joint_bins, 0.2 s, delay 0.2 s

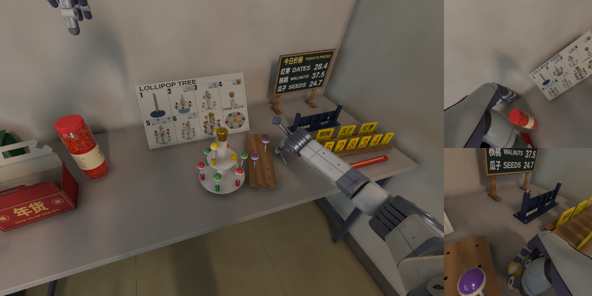R joints 33 45 -32 75 18 -56 93, 678 -461 30, 42 21 -88, 47 -89 1, 12, tips 15 27 124, 15 63 125, 6 44 71, -10 40 62, -21 39 56. L joints 117 18 -74 67 76 -98 47, 624 80 547, 0 0 -100, -100 0 0, 96, tips 15 12 123, 21 -106 124, 4 -106 125, -13 -107 122, -28 -104 102. Torso joints 694. Base. Head -18 42. Camera 130 -26 631, 70 -23 -67, -31 -95 0

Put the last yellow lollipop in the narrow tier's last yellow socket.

123 142 135 138 158 148 107 0 128 128 128 128 128 128 128 128 126 128 128 127 128 128 127 128 128 128 128 128 128 128 255 128 128 128 128 128 128 128 128 128 128 128 128 128 128 128 128 128 128 128 128 128
